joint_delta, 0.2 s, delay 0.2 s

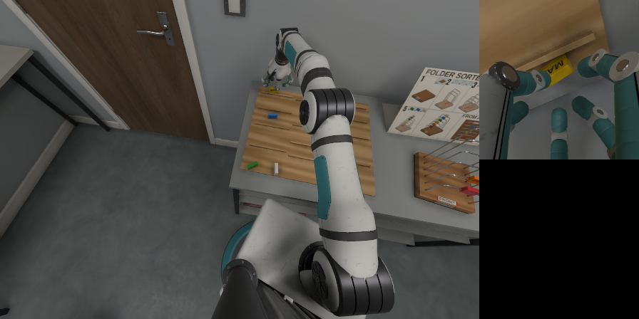R joints -33 68 40 -1 59 5, 730 429 69, 19 10 -98, 86 46 22, 32, tips 0 -27 146, 41 -13 147, 13 18 147, -13 18 147, -41 -13 146. Torso joints 641. Base. Camera -3 219 765, 37 21 -91, 49 -87 0

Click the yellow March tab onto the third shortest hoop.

R502496508500497498501t500499500i500501501m500500500r500500500l500500500
